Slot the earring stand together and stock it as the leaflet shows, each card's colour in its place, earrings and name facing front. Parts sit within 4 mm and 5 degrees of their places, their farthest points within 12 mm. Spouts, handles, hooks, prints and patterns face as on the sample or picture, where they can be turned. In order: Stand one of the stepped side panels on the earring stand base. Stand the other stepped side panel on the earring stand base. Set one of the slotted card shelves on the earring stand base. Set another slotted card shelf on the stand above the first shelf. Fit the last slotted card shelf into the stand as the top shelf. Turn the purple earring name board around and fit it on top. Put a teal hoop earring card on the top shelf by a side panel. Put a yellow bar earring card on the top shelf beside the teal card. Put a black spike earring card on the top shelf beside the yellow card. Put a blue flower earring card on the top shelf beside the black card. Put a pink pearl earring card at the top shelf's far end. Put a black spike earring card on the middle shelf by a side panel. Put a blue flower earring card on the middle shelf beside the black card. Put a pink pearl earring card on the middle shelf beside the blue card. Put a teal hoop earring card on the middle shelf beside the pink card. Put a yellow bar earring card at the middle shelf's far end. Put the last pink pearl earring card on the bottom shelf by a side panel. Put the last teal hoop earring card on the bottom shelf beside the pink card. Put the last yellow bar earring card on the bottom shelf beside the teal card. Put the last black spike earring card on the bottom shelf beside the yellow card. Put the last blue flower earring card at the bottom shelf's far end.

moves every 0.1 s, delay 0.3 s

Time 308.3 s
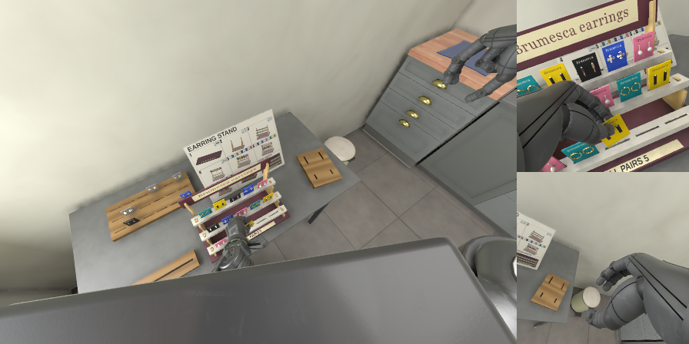C559 R588551322500600500486500599036t513515604i520563605m505563605r491534556l482532550e627539242 L490668296533590529553508416000t513467604i520456605m505457605r491465548l482465544e438621206

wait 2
L498499500
L497499500
hold
L498500500
hold
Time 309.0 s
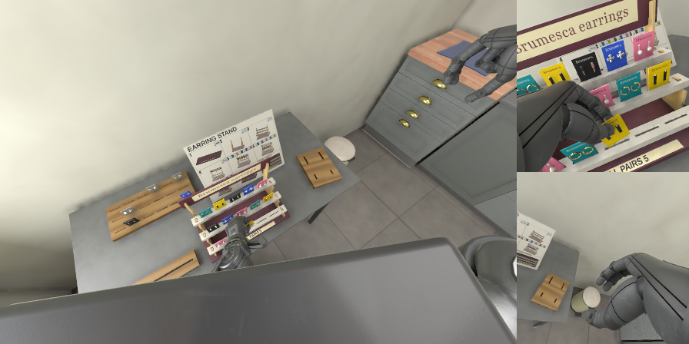C559 R588551322499600500486500599036t513515604i520563605m505563605r491534556l482532550e627539242 L490668296533590530553508416000t513467604i520456605m505457605r491465548l482465544e438621207

hold
L500501499501502502500
L501503497502505504500
L501504496503507505500
L499505497502506504500
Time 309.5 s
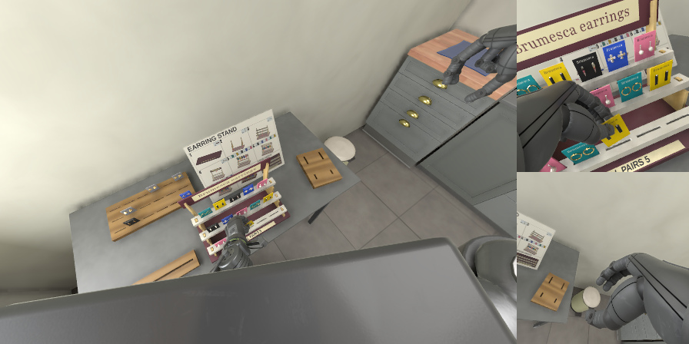C559 R588551322499600500486500599036t513515604i520563605m505563605r491534556l482532550e627539242 L489669296533590530553508416000t513467604i520456605m505457605r491465548l482465544e437621207

L497506499i499502499m500505497
L497506501
L499506502498500504500
L502505502496500508500
